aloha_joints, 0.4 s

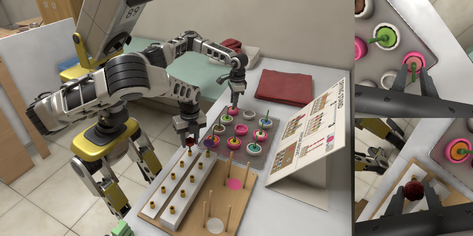R joints 122 -15 -118 99 -59 54 -50, 294 108 891, 1 -1 -100, 56 83 0, 39. L joints 106 101 -113 111 -95 85 -128, 300 480 867, 0 0 -100, -64 76 0, 26. Torso joints 369. Base. Camera 655 -426 1489, -49 63 -60, 81 59 -4
[1.850, 1.760, -1.969, 1.945, -1.661, 1.476, -2.241, 0.24, 2.123, -0.262, -2.067, 1.722, -1.028, 0.944, -0.880, 0.35, 0.369, 0.000, 0.000, 0.000]

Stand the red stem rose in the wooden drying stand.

[1.851, 1.761, -1.968, 1.947, -1.661, 1.478, -2.241, 0.06, 2.121, -0.264, -2.070, 1.724, -1.031, 0.940, -0.877, 0.49, 0.368, 0.000, 0.000, 0.000]
